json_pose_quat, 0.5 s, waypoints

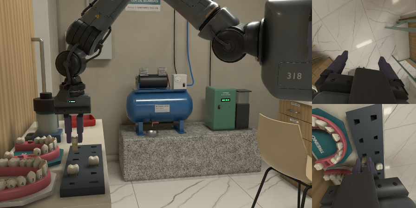R 299 -626 83, 0 0 -100, -56 83 0, 19. L 321 12 320, 0 0 -100, 0 -100 0, 94. Base. Camera 1015 -56 333, -90 -40 -17, -41 91 0
{"right": {"position": [0.299, -0.626, 0.083], "rotation": [0.001, -0.291, 0.957, 0.001], "gripper": 0.019}, "left": {"position": [0.321, 0.012, 0.320], "rotation": [0.000, -1.000, -0.001, 0.000], "gripper": 0.094}, "base": [0.000, 0.000, 0.000]}

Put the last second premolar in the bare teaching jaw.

{"right": {"position": [0.310, -0.643, 0.113], "rotation": [-0.002, 0.057, 0.998, 0.000], "gripper": 0.010}}
